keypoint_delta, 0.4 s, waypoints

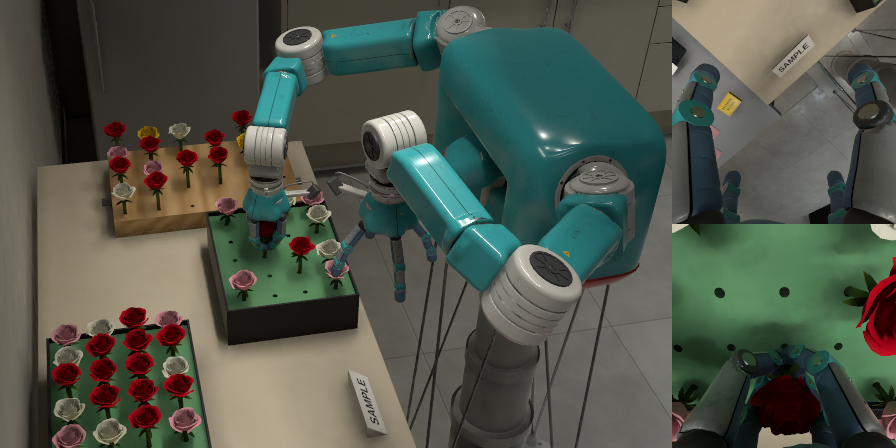R -92 1194 1495, 0 100 -1, -54 -1 -84, 1, tips 0 -5 123, 6 0 123, 0 10 122, -8 0 123. L 101 954 1155, 0 100 0, -26 0 96, 126, tips 0 73 123, 73 0 123, 0 -73 123, -73 0 123. Base. Camera 1259, 2 61 79, 100 -3 0

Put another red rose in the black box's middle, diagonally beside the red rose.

R500509501498501496503501503t500512493i480500487m499483489r517501491 L500500500
